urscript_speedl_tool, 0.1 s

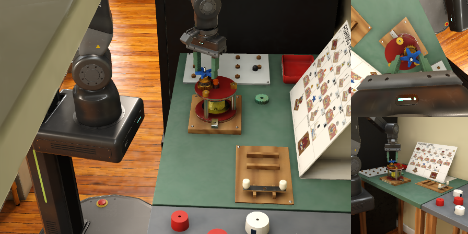R 54 886 1468, -1 100 0, -81 0 59, 48. Base. Camera 1041, -2 58 81, 100 4 0

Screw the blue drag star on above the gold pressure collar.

speedl(in_tool([0.009, 0.001, 0.000, -0.01, 0.03, 2.20]), a=5)
rq_move(165)
set_base([0.000, 0.000, 0.00])
